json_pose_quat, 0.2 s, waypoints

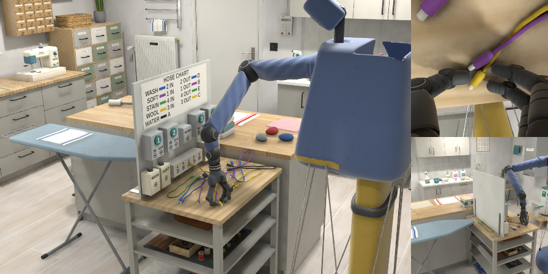R 613 -20 6, -14 2 -99, -23 -97 2, 28, tips 0 -25 159, 15 28 161, -15 23 160. Base. Camera -516 1993 1134, 49 -81 -32, -86 -51 -2
{"arm": {"position": [0.613, -0.020, 0.006], "rotation": [0.000, -0.991, 0.116, 0.072], "gripper": 0.028, "thumb": [0.000, -0.025, 0.159], "index": [0.015, 0.028, 0.161], "middle": [-0.015, 0.023, 0.160]}, "base": [0.000, 0.000, 0.000]}

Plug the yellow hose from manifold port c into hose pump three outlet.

{"arm": {"position": [0.614, -0.019, 0.005], "rotation": [0.003, -0.987, 0.146, 0.072], "gripper": 0.027, "index": [0.015, 0.026, 0.162]}}
